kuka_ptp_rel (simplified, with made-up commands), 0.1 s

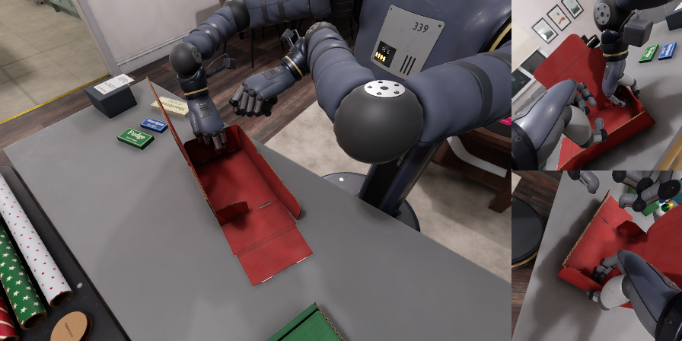R joints 67 51 -71 99 95 -71 -44, 511 -186 46, -1 -15 -99, 5 99 -15, 16, tips 16 31 123, 23 61 125, 7 63 125, -10 42 57, -22 41 52. L joints 90 -3 -97 118 34 -107 109, 436 -117 146, 34 -3 -94, -94 9 -34, 14, tips 17 -26 107, 17 -68 108, 6 -43 74, -10 -40 66, -21 -39 59. Torso joints 591. Base. Camera 644 337 526, -28 -59 -75, -88 47 -5

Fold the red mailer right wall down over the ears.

R: GRIP(1.5)
L: GRIP(9.7)
L: SET_thumb({thumb_x 21.0, thumb_y -13.0, thumb_z 1.0})
L: SET_index({index_x -1.0, index_y -15.0, index_z 7.0})
L: SET_middle({middle_x -1.0, middle_y 1.0, middle_z 14.0})
L: SET_ring({ring_x 0.0, ring_y 0.1, ring_z 4.8})
L: SET_little({little_x -0.3, little_y 0.0, little_z 2.0})
